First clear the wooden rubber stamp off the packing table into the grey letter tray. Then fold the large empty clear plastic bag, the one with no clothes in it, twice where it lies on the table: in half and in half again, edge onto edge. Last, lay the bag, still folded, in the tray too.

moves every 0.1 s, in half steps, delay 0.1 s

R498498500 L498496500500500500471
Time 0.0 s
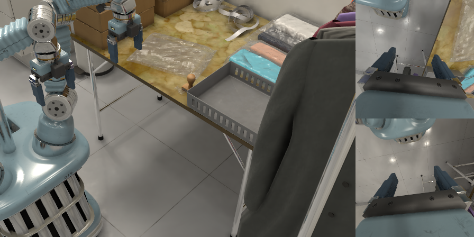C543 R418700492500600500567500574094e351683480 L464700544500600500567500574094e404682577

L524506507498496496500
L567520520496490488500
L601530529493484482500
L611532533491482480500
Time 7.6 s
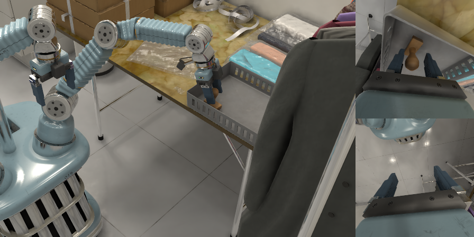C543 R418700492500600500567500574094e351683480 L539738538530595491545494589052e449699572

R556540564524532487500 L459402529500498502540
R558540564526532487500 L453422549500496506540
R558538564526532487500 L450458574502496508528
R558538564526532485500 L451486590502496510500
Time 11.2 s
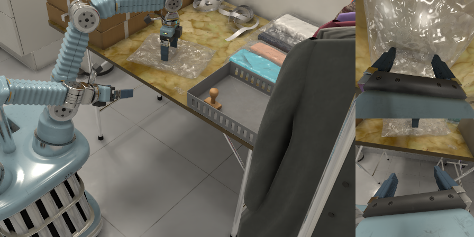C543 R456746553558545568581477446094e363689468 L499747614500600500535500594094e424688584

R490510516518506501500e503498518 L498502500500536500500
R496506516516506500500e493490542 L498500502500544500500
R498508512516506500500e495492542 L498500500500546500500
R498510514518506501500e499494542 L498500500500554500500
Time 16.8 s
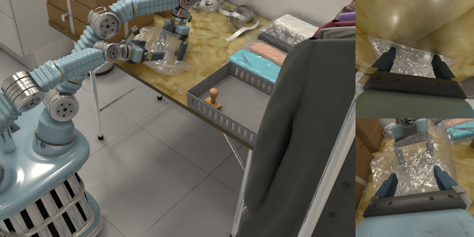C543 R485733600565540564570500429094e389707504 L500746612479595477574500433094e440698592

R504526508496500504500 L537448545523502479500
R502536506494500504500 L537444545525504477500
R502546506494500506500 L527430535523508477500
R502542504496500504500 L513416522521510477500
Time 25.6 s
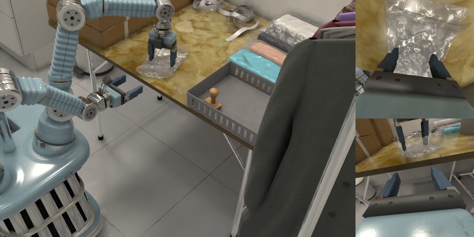C543 R466754575567509574574500433080e379697492 L492746600499600500583501444080e415684581

L459500465482532513500
L447498454476506517500
L443498452475500519500
L441496452475500521500e490496492
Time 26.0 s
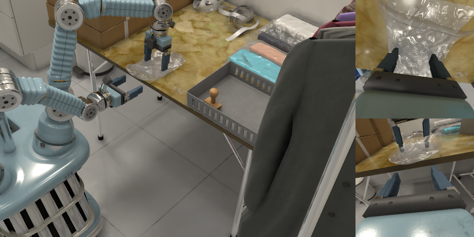C543 R466754575567509574574500433080e379697492 L484746594490599490574501433080e413684581

L445496454475500519500e494496492
L463498469482500513500
hold
hold
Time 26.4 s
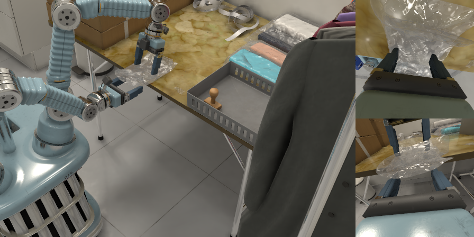C543 R466754575567509574574500433080e379696492 L476746587479595478574501433080e411683579

hold
hold
hold
hold
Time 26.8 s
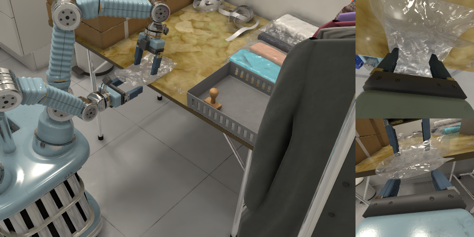C543 R466754575567509574574500433080e379696492 L476746586479595478574501433080e411683579

hold
hold
R498492500
R496464498
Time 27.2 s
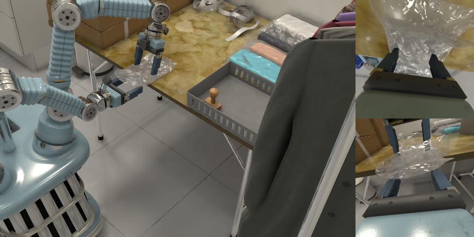C543 R466753575567509574574500433080e379696492 L476746586479595478574501433080e411683579

R494434498
R500416502498500502500
R510418514494500506500
R525428529490500508500
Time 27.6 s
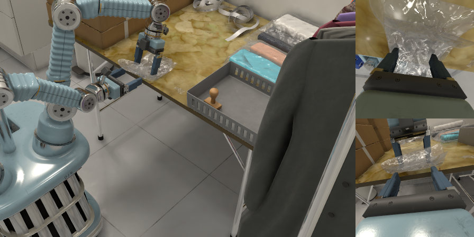C543 R466742575566510574574500433080e375693490 L476746586479595478574501433080e411683579

R529444535490500508500
R508476510
R481504479 L498492498
R475512473500500500500 L502460502500500496500
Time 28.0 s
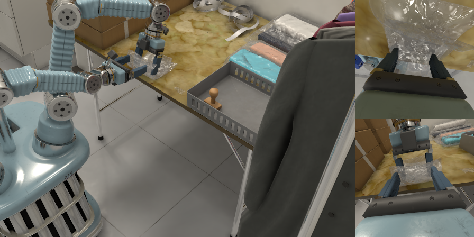C543 R469734578566517573574500433080e374693489 L476746586479595478574501433080e411683579

L508426512502500496500
L527424533502500496500
L544450551
L552496558494500504500
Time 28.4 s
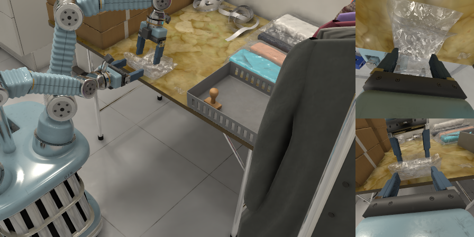C543 R467735576566517573574500433080e372691487 L481734592481596479574500433080e416685581

L546528553490500510500
L533558539484500516500
L519566525482500517500
L508546512486500510500
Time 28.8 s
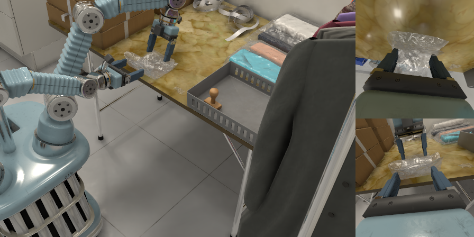C543 R467736576566517573574500433080e372691487 L488741599473592471574500433080e428690585

L502518504
L498500500
hold
hold
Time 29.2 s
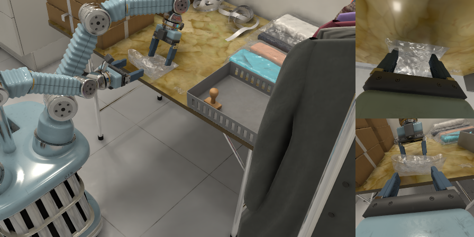C543 R467735576566517573574500433080e371691487 L489745601471590467574500433080e433692588

hold
hold
hold
hold
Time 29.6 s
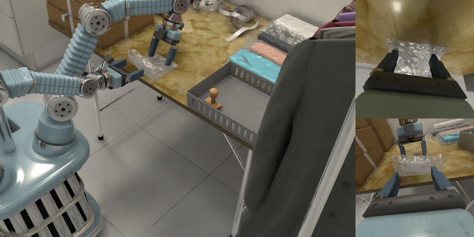C543 R467736576566517573574500433080e372691487 L489745601471590467574500433080e432692588

hold
R519486521496510504500
R539476545492518508500e494504574
R552476562488518512500e507516588
R556486560484514514500e530532571
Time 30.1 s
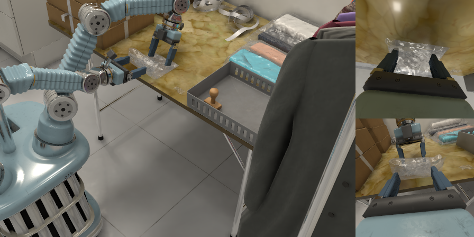C543 R471734580569521569571501429080e371691493 L489745601471590467574500433080e432692588

R560504558481510519500
R558514552479506521500 L502496502502500500500
R543518531484502516500 L517480520510500492500
R522516513492500510500 L531464535520500483490
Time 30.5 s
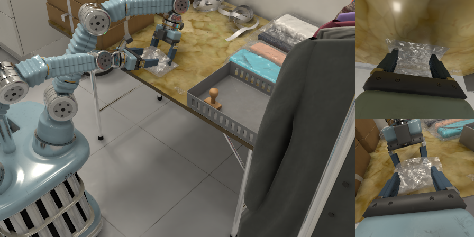C543 R482734592570537561566500424080e382700503 L489745601471590468574500433080e433693588

R506520506496500506500 L539454541525502477490
R504528506496500506500 L539456535525504475490
R504534504496500506500 L533456521523508475480
R502534504496500504500 L522448505523512475500
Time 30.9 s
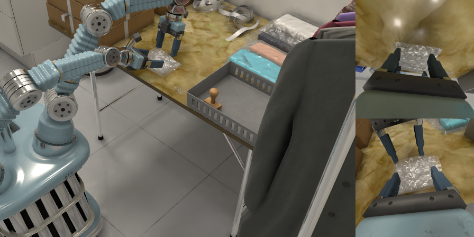C543 R485739594568545559566500424080e388706504 L496739608483597481573500432069e434693587

R500520502 L518444493523514477500
L514446492521514479500
R498506500 L510464494514510486500
hold
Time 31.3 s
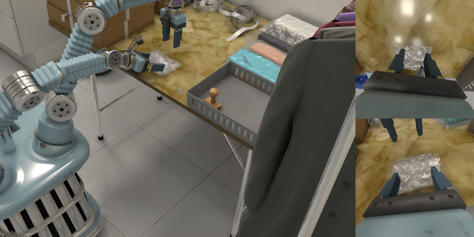C543 R486743594567546558566500425080e389708505 L501729608497600497567500426050e429690585

hold
hold
hold
L494530504502490498500
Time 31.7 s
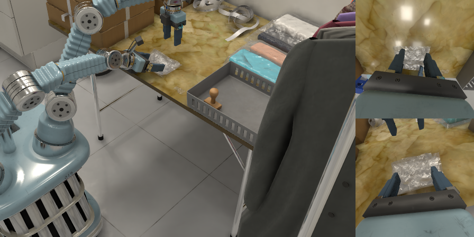C543 R486743594567546558566500424080e389708505 L501727608500600500565500424050e428689584

L490562508504480496500
L488578510504476496500
L490572508504480496500
L494560502502488498500
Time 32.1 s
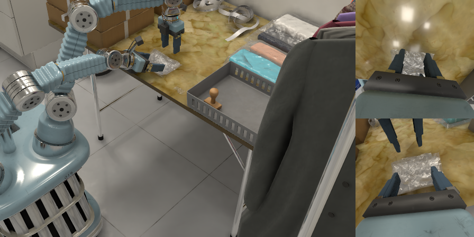C543 R486743594567546558566500424080e389708505 L500739609502600502574500433050e423688584

R500504500 L494544498
R504504508498496500500 L496522498
R508502516498492500500
R513502520498490502500 L498498500
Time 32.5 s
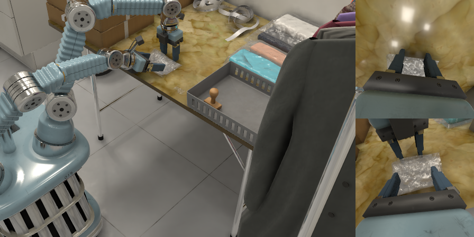C543 R487743596565547560567500426080e391710505 L500747609502600503576500435050e422687583

R515500520500490500500
R510500512500494500500
hold
hold
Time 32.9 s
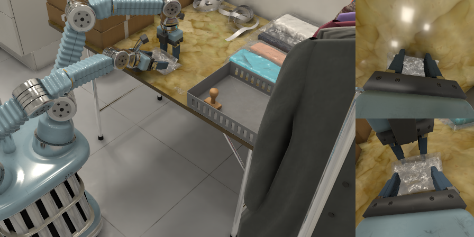C543 R489743598562547562571500429080e395715505 L500747609503600503576500435050e422687583

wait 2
L498456504498502502500
L496418504496504504500
R498500502 L484406490494504504500
L469434473492504506500
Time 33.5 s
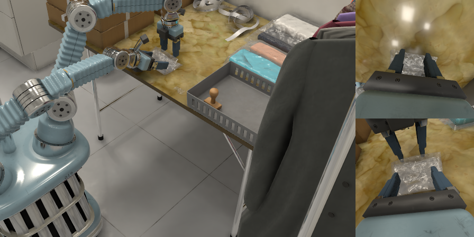C543 R489743598562547562571500429080e395715505 L499740610501600501576500435050e423687584

L469492471492502506500
R494494496 L479548481494500506500
R481466481 L492576494496500504500
R465436461 L500566502
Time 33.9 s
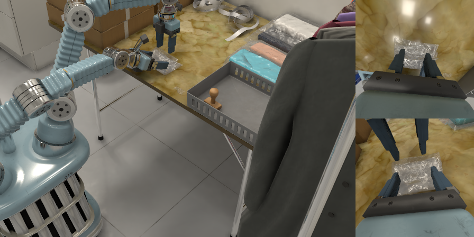C543 R489743598563547562570500429080e395715505 L495737605497600497575500433050e420686583

R450430435 L500540504
R442450420500502500500 L500514496
R439472408 L503502468
R437484406500502500500 L508498436
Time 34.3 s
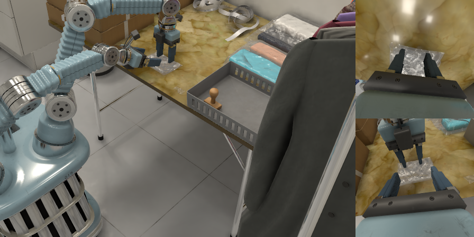C543 R481733587563547562570500429080e387704493 L495746605496600496575500433050e421687583

R439490402 L510498418
R439492402498502500500 L510490420
R443494400 L506454448504494494500
R449496397500504502500 L503412478510488490500
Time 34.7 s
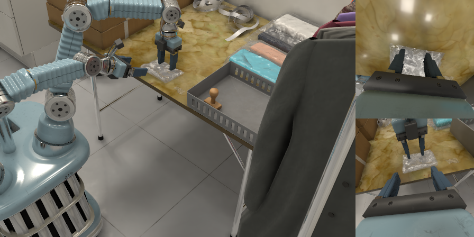C543 R468730566564547561569500427080e371692473 L497745590496600496575500433050e419686582

R461502393500506502500 L500384498514482486500
R475510389500510500500 L498386500514480486540
R489516388500512500500 L494422496509476482540e476490487
R499518386500512500500 L492460490505472478540
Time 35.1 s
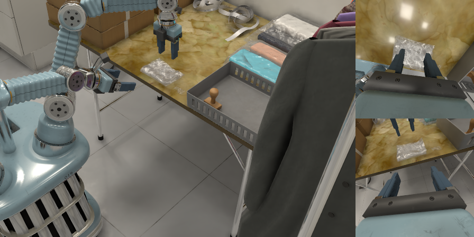C543 R462731548567547558566500425080e362690462 L498727589504600504581499441051e417685581

R501520386500512500500 L488490486503468476528
R503522386500512500500 L485500482501468476500
R503520388500514500500 L485504482501468474500
R503520386498514500500 L485504480501468474500
